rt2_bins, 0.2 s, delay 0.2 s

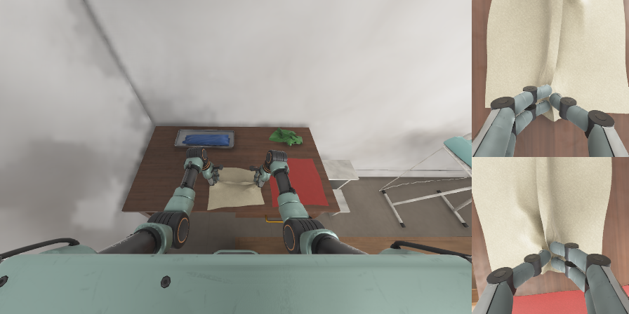R 509 -104 848, 1 22 -97, 100 -5 0, 0, tips 0 -8 144, 12 8 146, -12 8 146. L 517 124 847, -2 -26 -97, -100 4 1, 0, tips 0 7 143, 12 -6 145, -12 -7 145. Base. Head 0 55. Camera 126 25 1630, 57 -1 -82, 0 -100 2

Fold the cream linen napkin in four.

0 128 128 126 128 128 128 125 128 127 128 128 131 128 128 131 128 128 128 126 128 128 128 165 128 128 128 128 126 128 128 128 128 128 128 128 128 128
